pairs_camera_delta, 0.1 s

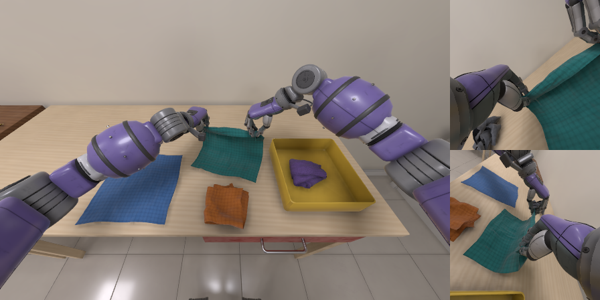R 111 -59 539, 0 67 74, -95 -23 20, 0, tips 16 43 123, 21 55 125, 4 57 125, -12 51 121. L -81 -86 595, 10 35 93, -26 91 -32, 0, tips 16 -43 122, 21 -57 125, 4 -57 124, -13 -53 121. Base. Head 0 48. Camera 1293, 0 -67 -74

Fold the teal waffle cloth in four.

R: position x=+3 y=-14 z=+10 rotation rx=+0.2 ry=+0.2 rz=+0.0 thumb thumb_x=+1 thumb_y=+11 thumb_z=-4 index index_x=-1 index_y=-9 index_z=-3 middle middle_x=+0 middle_y=-5 middle_z=-2 ring ring_x=+0 ring_y=+0 ring_z=+0 | L: position x=+4 y=-16 z=+16 rotation rx=+2.2 ry=+0.7 rz=+0.1 grip=+1 thumb thumb_x=+0 thumb_y=-10 thumb_z=-4 index index_x=-1 index_y=+6 index_z=-3 middle middle_x=+0 middle_y=+3 middle_z=-1 ring ring_x=+0 ring_y=+0 ring_z=+0
